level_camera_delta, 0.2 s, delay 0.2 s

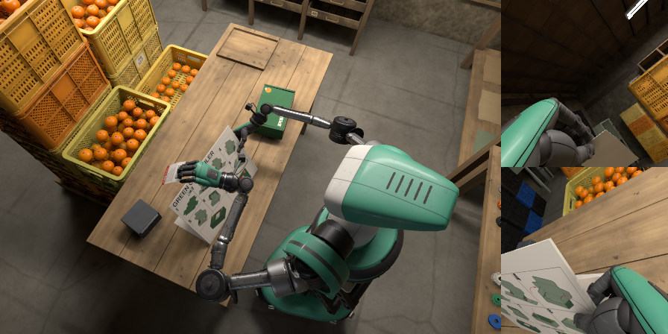R -47 1252 728, -20 37 -91, -78 50 38, 0, tips 15 38 124, 21 51 125, 5 51 124, -12 50 122, -27 51 109. L -222 1009 502, -87 47 16, 46 88 -9, 0, tips 15 -41 124, 21 -52 126, 4 -52 126, -12 -51 121, -27 -49 109. Base. Camera 1409, 1 89 46, 100 -1 0

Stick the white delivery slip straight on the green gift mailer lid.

R476500447500500500500t500520492i499491496m500497498r501493496l499500500 L502497501500499500500t501491497i499506498m501504498r500500500l500500500
